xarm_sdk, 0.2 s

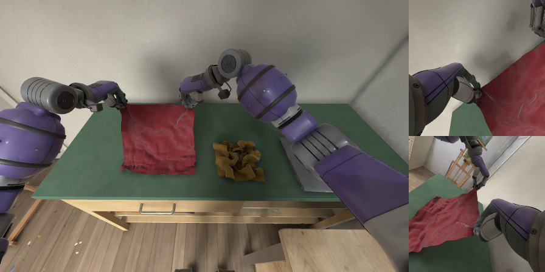R 537 53 372, 19 14 -97, 24 95 18, 0, tips 14 47 121, 16 58 125, 4 50 122, -13 51 122. L 540 300 373, 33 -5 -94, -93 15 -34, 0, tips 18 -47 122, 23 -55 126, 4 -47 123, -13 -47 122. Base. Head 0 49. Camera 89 0 718, 66 0 -75, 0 -100 0
right.set_servo_cartesian([537.4, 52.7, 372.5, 169.3, 8.3, 164.3])
right.set_gripper_position(0)
right.move_thumb(13.9, 46.5, 120.6)
right.move_index(16.4, 57.7, 125.1)
right.move_middle(4.1, 49.8, 121.8)
right.move_ring(-12.6, 51.1, 121.8)
left.set_servo_cartesian([539.9, 300.4, 372.7, -160.3, 0.2, -99.1])
left.set_gripper_position(0)
left.move_thumb(17.6, -47.2, 122.1)
left.move_index(22.9, -55.1, 125.6)
left.move_middle(4.2, -47.0, 123.0)
left.move_ring(-12.6, -47.2, 121.9)
base.move(0.0, 0.0, 0.0)
head.move(0.0, 48.8)

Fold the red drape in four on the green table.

right.set_servo_cartesian([554.8, 52.7, 365.6, 168.8, 9.8, 164.3])
right.move_thumb(18.6, 66.8, 110.0)
right.move_index(19.4, 38.1, 116.9)
right.move_middle(4.4, 48.0, 120.9)
right.move_ring(-12.6, 52.0, 121.8)
left.set_servo_cartesian([558.0, 300.4, 365.7, -159.8, 0.3, -99.1])
left.move_thumb(19.1, -71.4, 108.0)
left.move_index(19.8, -36.6, 117.1)
left.move_middle(4.7, -42.1, 120.4)
left.move_ring(-12.5, -47.4, 121.7)
